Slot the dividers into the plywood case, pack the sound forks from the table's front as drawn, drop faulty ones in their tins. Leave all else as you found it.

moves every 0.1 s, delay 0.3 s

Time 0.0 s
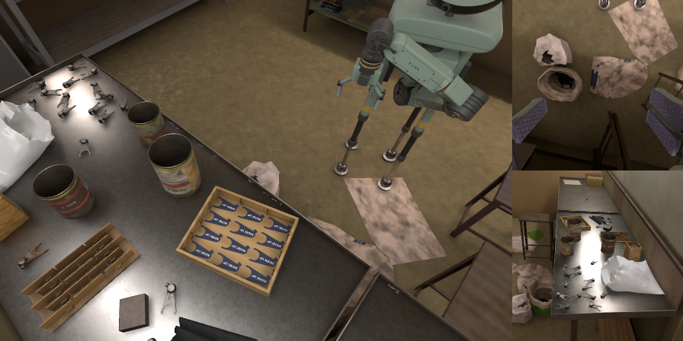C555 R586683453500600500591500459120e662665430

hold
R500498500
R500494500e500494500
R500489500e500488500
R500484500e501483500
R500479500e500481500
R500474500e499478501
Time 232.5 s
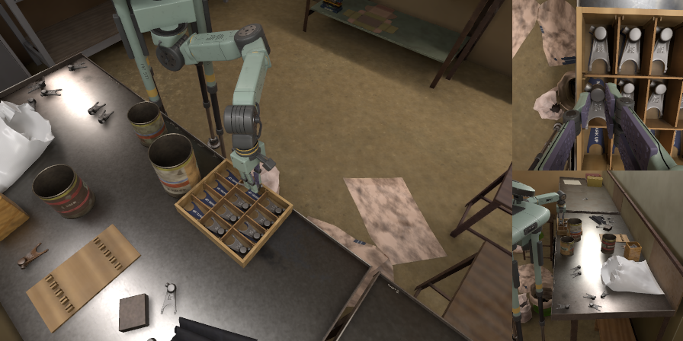C555 R496690371512599491438500422019e495637467

R500515500
R500513500
R500511500
R500507500
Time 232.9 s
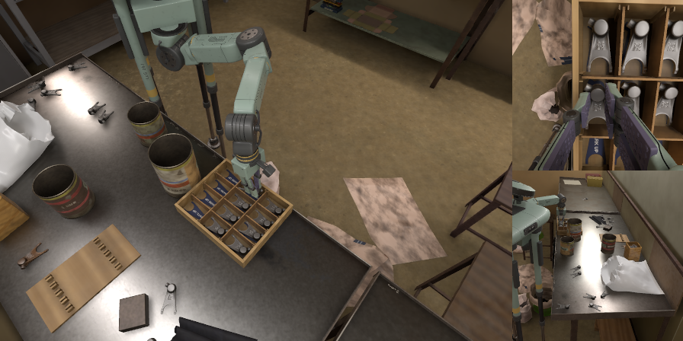C555 R496697371512599491438500422019e496640467

R500504500
hold
hold
R500503500500500501510
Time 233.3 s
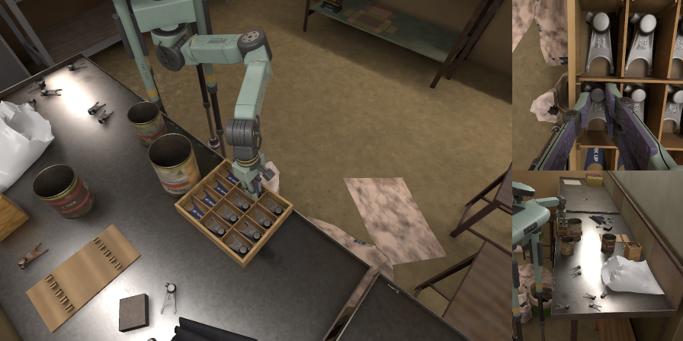C555 R496701371512599491438500422019e497642467

hold
hold
hold
hold
R501502500500500500494
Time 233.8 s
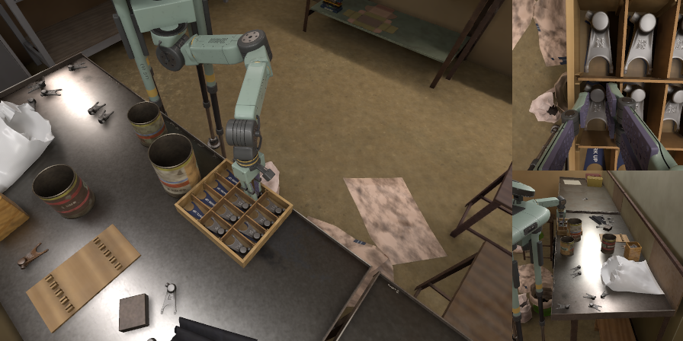C555 R496701371511599491438500422023e497642467

R501499500
R501493501
R500485501
R500478500
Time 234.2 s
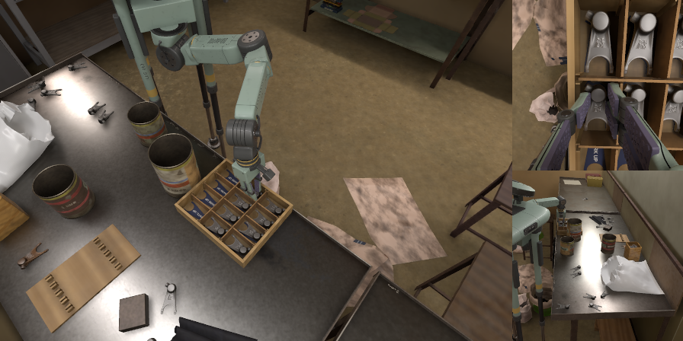C555 R496701371511599491437500422025e497642467

R500477501501500501500
R501478504504501504500
R502484511506502507500
R504493518506501507500
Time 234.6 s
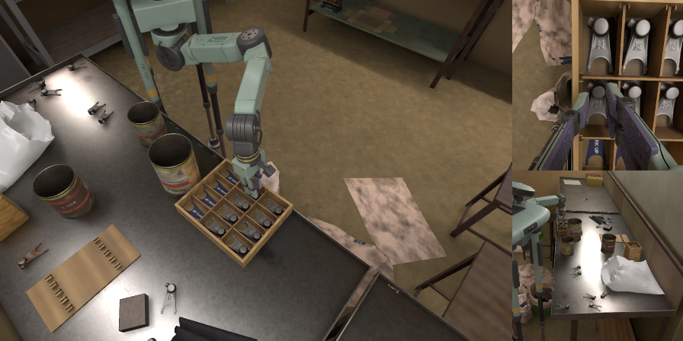C555 R496696371511599491438500422022e496640467

R505500518504501505500
R504502512503501503500
R502502505502500502500
hold
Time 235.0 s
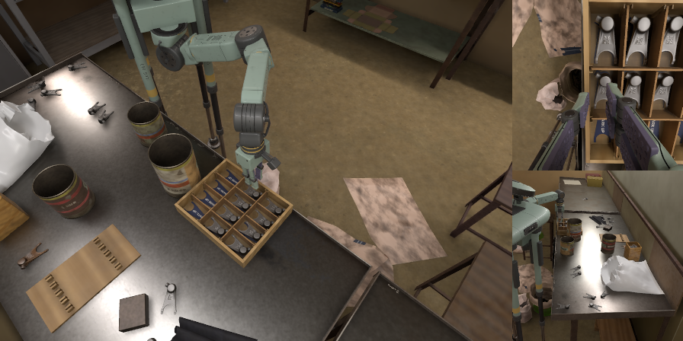C555 R497689376503600497436500423022e495638467

hold
hold
R499505500
R499510500
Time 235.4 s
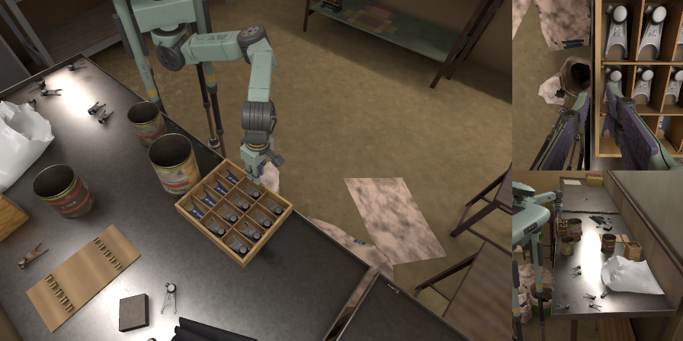C555 R498690379500600500436500423022e496639469

R500514500
R500515500
R500515500
R500513500
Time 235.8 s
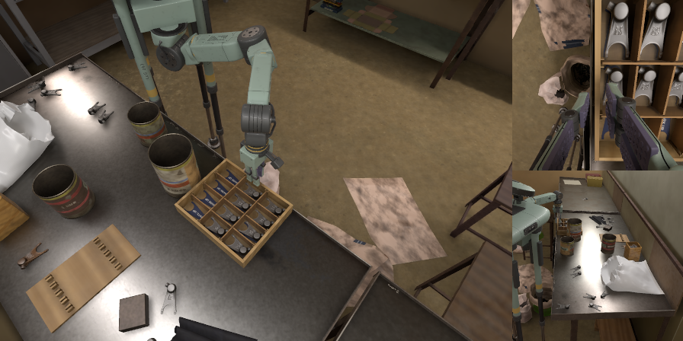C555 R498692379500600500436500423022e497640469

R501509500
R501506500
hold
hold
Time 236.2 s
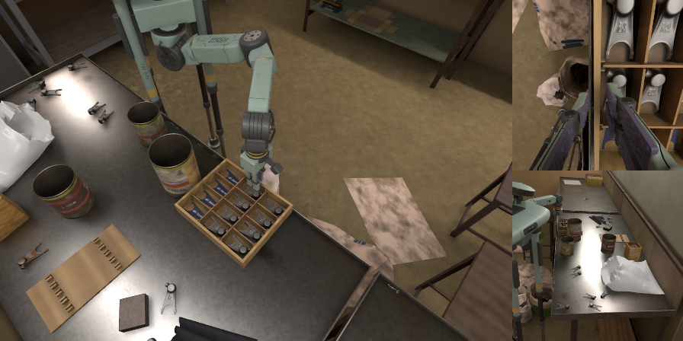C555 R498698379500600500436500423022e498643469

R500500500500500500478
hold
hold
hold
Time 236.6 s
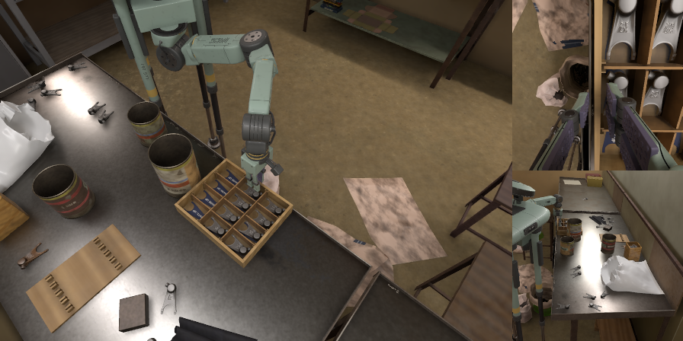C555 R498700379500600500436500423022e498643469

hold
hold
hold
hold
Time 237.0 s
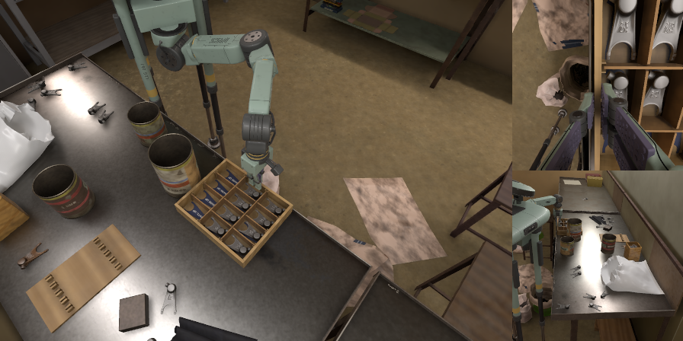C555 R498700379500600500436500423008e498643469

hold
hold
R500500497500499500500
R501500492500498500500
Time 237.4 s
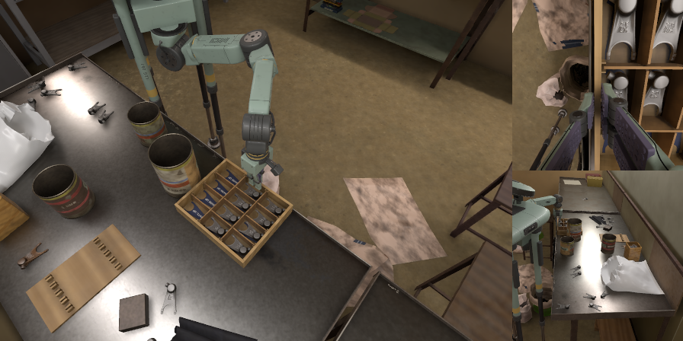C555 R498700379500600500436500423008e498643469

R502499486500497500500
R502499483500496500500
R502499482499495500500
R502499481499495500500
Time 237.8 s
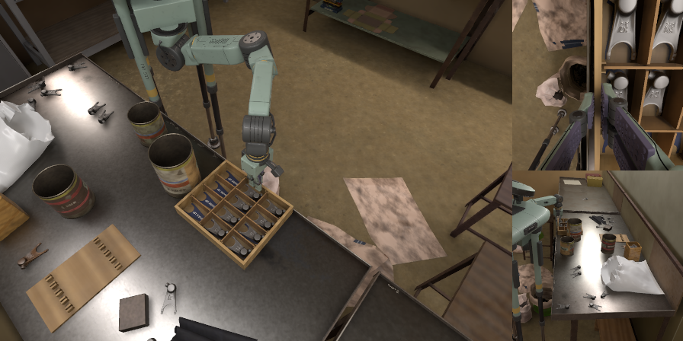C555 R498700377500600501437500423008e498644468

R503499481499495500500
R503499483499496499500
R502499487499496499500
R501499490
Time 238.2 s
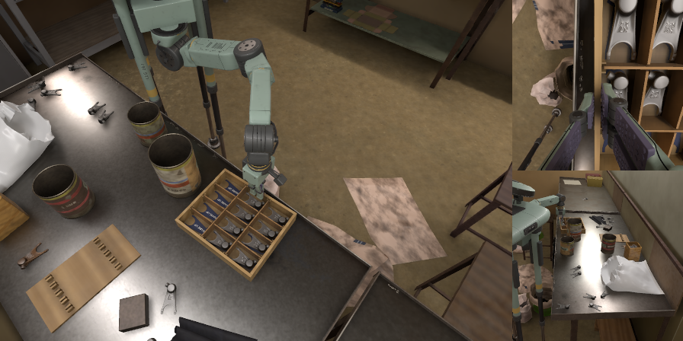C555 R499700368499600500442500418008e492646458

R501499493499498499500
R501499495
hold
hold
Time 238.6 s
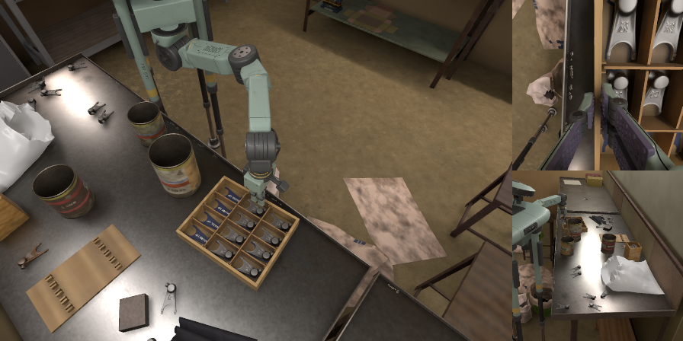C555 R500700364499600500445500417008e490646453

hold
R501499499500499499516
hold
hold
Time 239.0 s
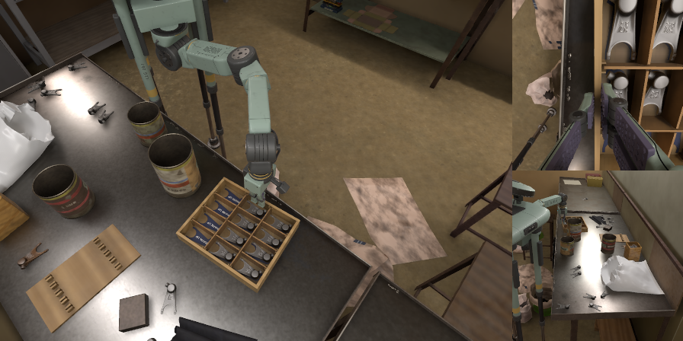C555 R500700363499600500445500416008e489647452

hold
hold
hold
hold
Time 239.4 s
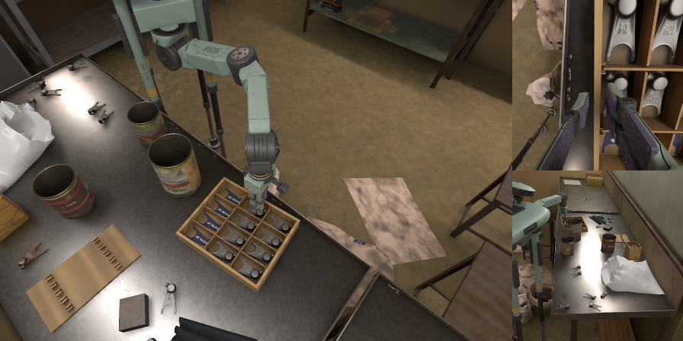C555 R500699363500600500446500416024e488646452

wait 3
R500498500
R500494500
R500488500
R499484500
R496480499500502501500
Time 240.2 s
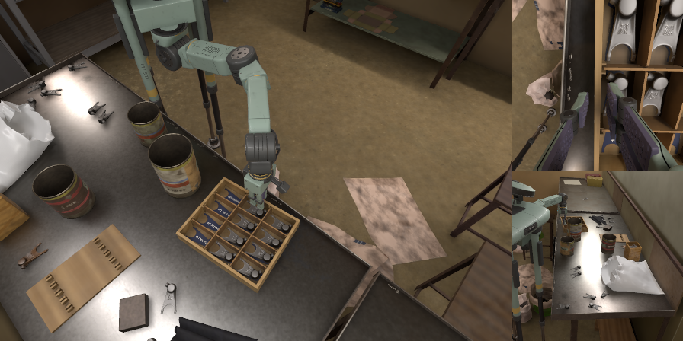C555 R500699363500600500446500416024e488646452

R490476498500505501500
R478477496500508500500
R463483493500511500500
R451490490499513501509
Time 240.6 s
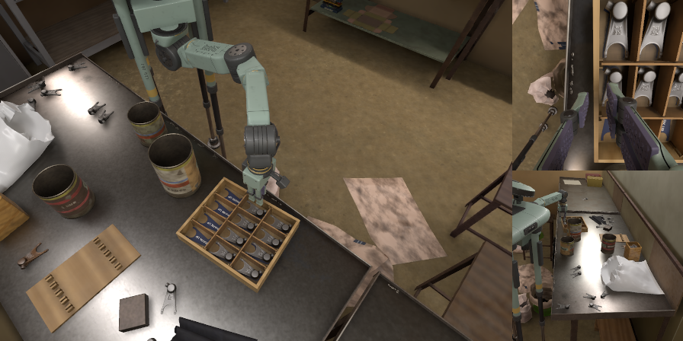C555 R499691363499600500444500417024e487644451

R448497490500512501500
R447499489500512501500
R446500489500513501500
R447500489499513501500
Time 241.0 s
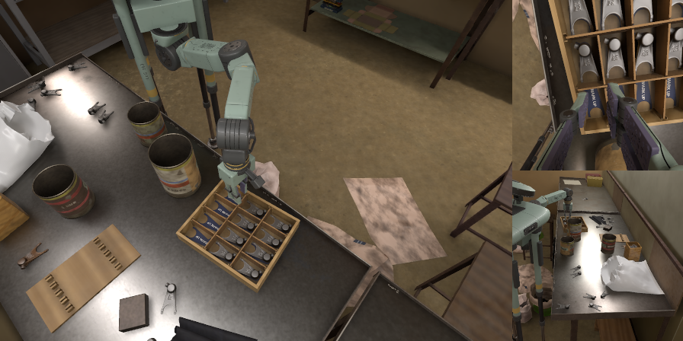C555 R482685360499600499431499427027e483640449

R446500490499512501500
R446500491499512501500
R446500494500513501500
R447500498500513501500
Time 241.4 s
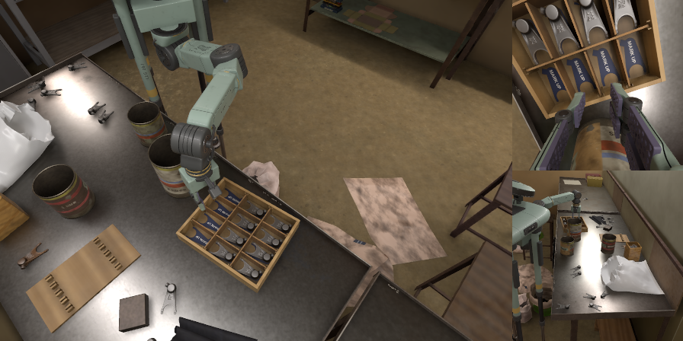C555 R456685355498600499418498443033e476639442

R448500502499513501500
R447500506499514501500
R447500510499514501500
R448500515499514502500
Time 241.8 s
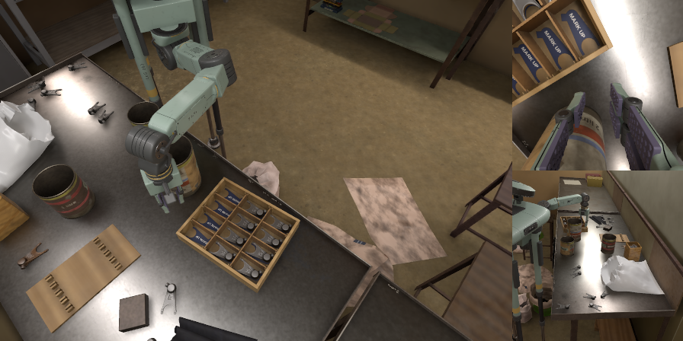C555 R435685353497600499409497458033e470639438

R450499520499514502500
R454499524499513501500
R454500528499513501500
R456500532500513501500
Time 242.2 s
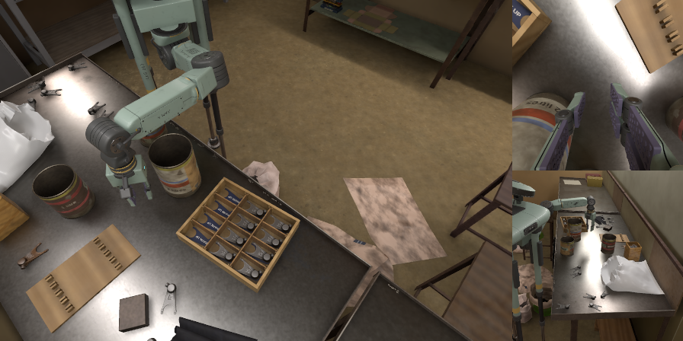C555 R412685359495600499402495479033e464638435

R459500535500513501500
R462500537500513501500
R463500539500512501500
R462500540499512501500e495507494
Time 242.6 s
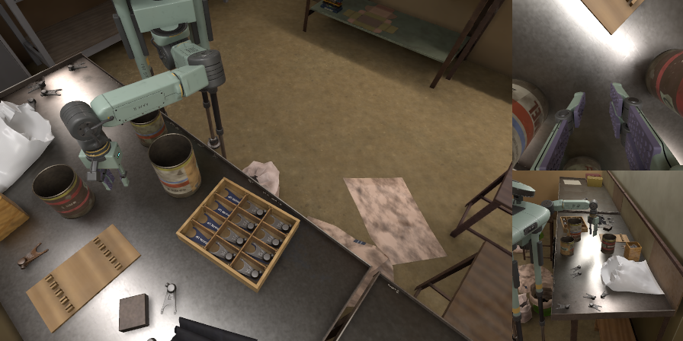C555 R393684372494600498400494499033e462636434

R464500538499512501500e493516489
R465500538500512501500
R463500539500512501500
R463500540499512501500
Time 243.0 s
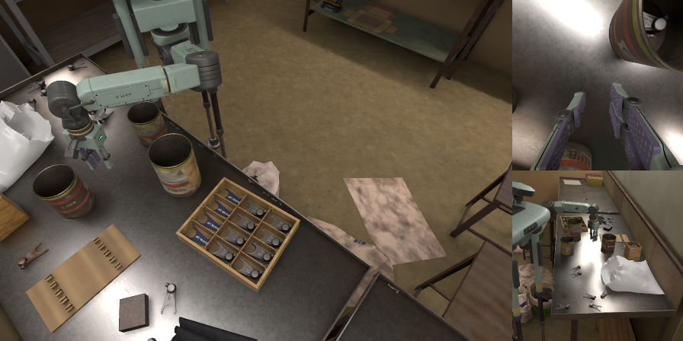C555 R376685389493600497402494517033e460636433

R464500539499512501500
R463500540499513501500
R463500540499512500500
R463500540500512500500e468507487
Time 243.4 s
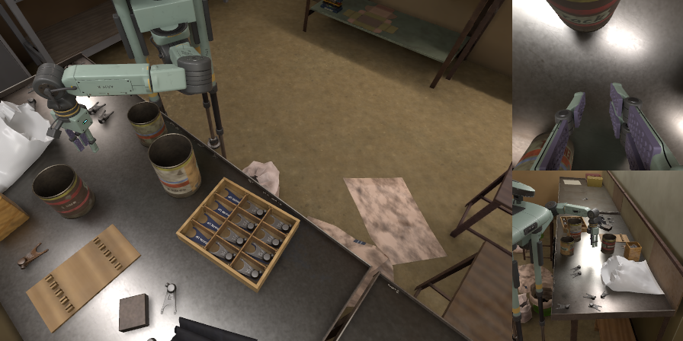C555 R361685406492600497407493535033e454637430

R463500539500512501500e465515485
R463500539499513501500e463509489
R464500539498512501500
R463499540499512501500
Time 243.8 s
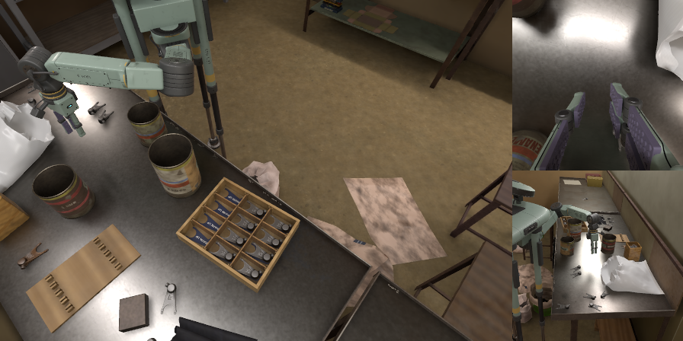C555 R345685424491600498415493552033e442636426

R463500540499512501500
R464500539499512501500
R463500539499512501500
R463500539499512501500e452507503
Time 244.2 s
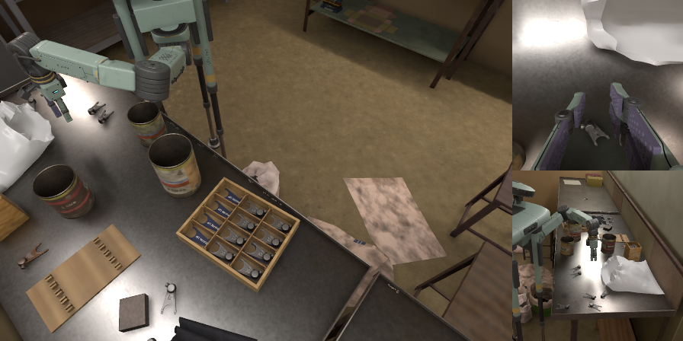C555 R329684441490599497426494567033e425637423

R464500539499512501500e449516503
R463500540498512501500e450510509
R463500540498512501500
R463500540498513501500
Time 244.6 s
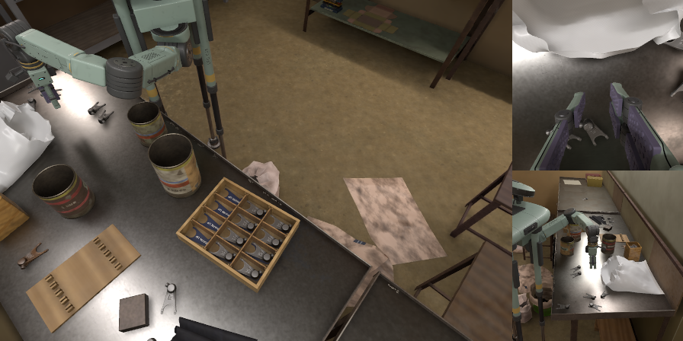C555 R311684461488599497441495581033e399638425

R464500538498512501500
R464503539499512501500
R465508538499513501500
R469514533498512501500
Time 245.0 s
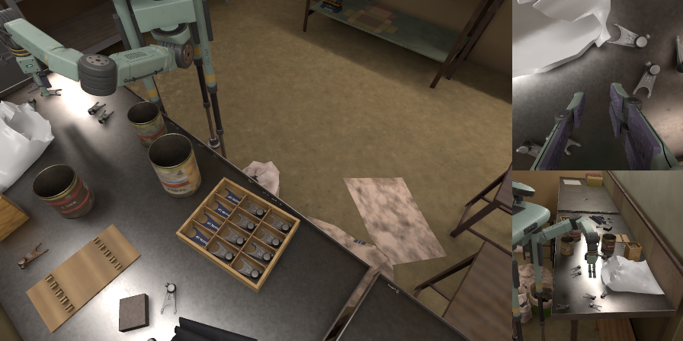C555 R297684476487599496455498589033e384638431

R476517525498509501500
R485514516499506501500
R493507506
hold
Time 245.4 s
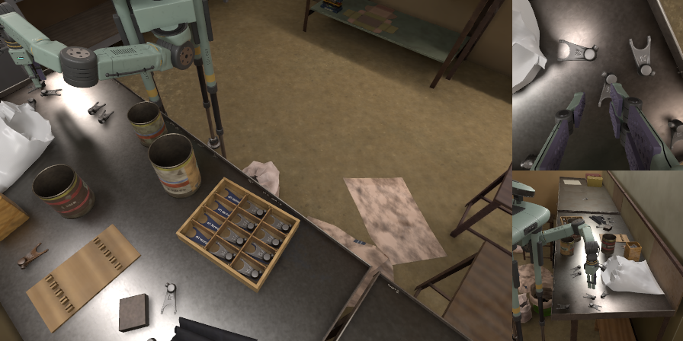C555 R283689491487599496472500596033e366639441

hold
hold
hold
R499502502500501500500
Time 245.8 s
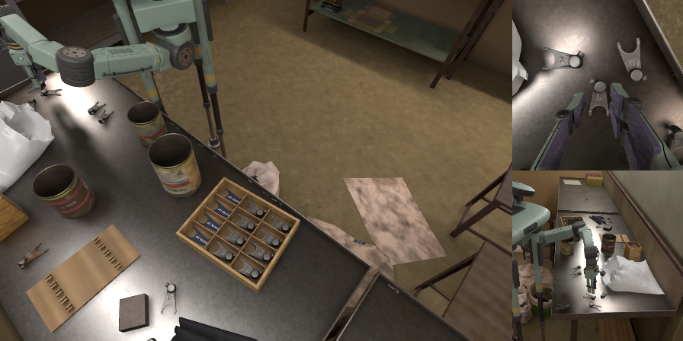C555 R280692494486599496475500597033e362641444

R497504503500502500500
hold
R499501501
hold
hold
